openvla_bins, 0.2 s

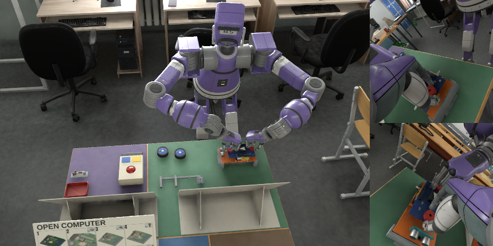R 225 127 1699, 2 71 70, 100 -7 4, 18, tips 14 23 124, 15 66 125, 7 45 62, -10 43 56. L 328 118 1706, 0 71 70, 90 31 -32, 14, tips 16 -28 124, 16 -68 125, 6 -45 63, -10 -43 56. Base. Camera 1363, -1 -71 -70

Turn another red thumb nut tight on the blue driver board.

128 128 128 128 128 128 62 128 128 128 128 129 128 128 128 128 128 128 128 128 128 128 128 128 128 46 128 128 128 128 128 128 128 128 128 128 128 128 128 128 128
